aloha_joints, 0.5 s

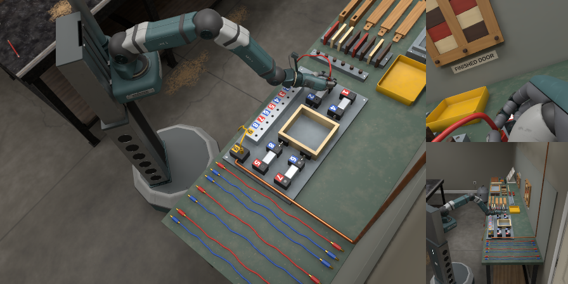R joints 18 69 80 -41 72, 805 -197 912, 84 33 -43, 39 -92 5, 0, tips 18 35 106, 19 53 108, 6 44 72. Torso joints 694. Base. Camera 326 -1014 2100, -3 50 -87, 96 -22 -16
[0.307, 1.203, 1.390, -0.707, 1.252, 0.00, 0.018, 0.035, 0.106, 0.019, 0.053, 0.108, 0.006, 0.044, 0.072, 0.694, 0.000, 0.000, 0.000]

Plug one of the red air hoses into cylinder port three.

[0.305, 1.253, 1.350, -0.714, 1.252, 0.00, 0.020, 0.053, 0.097, 0.022, 0.038, 0.097, 0.006, 0.044, 0.067, 0.694, 0.000, 0.000, 0.000]
